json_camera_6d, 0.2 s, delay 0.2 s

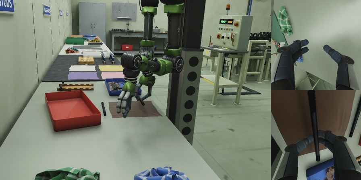R 27 49 1381, -36 91 21, -91 -29 -29, 7, tips 0 -13 145, 12 12 146, -12 12 146. L -53 99 1049, -22 90 -37, 21 41 89, 40, tips 0 29 145, 12 -28 146, -12 -28 146. Base. Camera 1316, 4 -96 -29
{"right": {"position": [0.027, 0.049, 1.381], "rotation": [0.208, 0.292, -0.934, -0.911, -0.290, -0.293], "gripper": 0.007, "thumb": [0.000, -0.013, 0.145], "index": [0.012, 0.012, 0.146], "middle": [-0.012, 0.012, 0.146]}, "left": {"position": [-0.053, 0.099, 1.049], "rotation": [-0.951, -0.120, 0.284, 0.212, 0.415, 0.885], "gripper": 0.040, "thumb": [0.000, 0.029, 0.145], "index": [0.012, -0.028, 0.146], "middle": [-0.012, -0.028, 0.146]}, "base": [0.000, 0.000, 0.000]}

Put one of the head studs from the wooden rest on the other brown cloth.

{"right": {"position": [0.057, 0.061, 1.373], "rotation": [0.208, 0.288, -0.935, -0.929, -0.240, -0.281], "gripper": 0.000, "thumb": [0.000, 0.006, 0.136], "index": [0.012, -0.004, 0.139], "middle": [-0.012, -0.005, 0.138]}, "left": {"position": [-0.053, 0.099, 1.049], "rotation": [-0.951, -0.120, 0.284, 0.212, 0.415, 0.885], "gripper": 0.040, "thumb": [0.000, 0.030, 0.145], "index": [0.012, -0.028, 0.146], "middle": [-0.012, -0.028, 0.146]}, "base": [0.000, 0.000, 0.000]}
